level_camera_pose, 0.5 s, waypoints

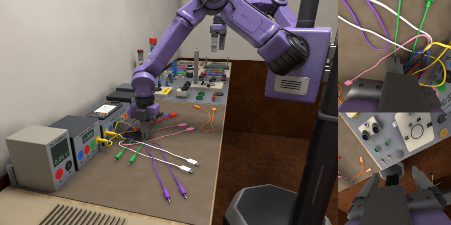R 258 152 1294, 0 100 0, 54 0 84, 94. L -85 399 777, 0 100 0, -95 0 30, 3. Base. Camera 412, 0 37 93, 100 0 0
R564538574500600500554500584094 L479600444500600500405500530003 B500500500

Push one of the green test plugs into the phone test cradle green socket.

L484569454505599516405500531000
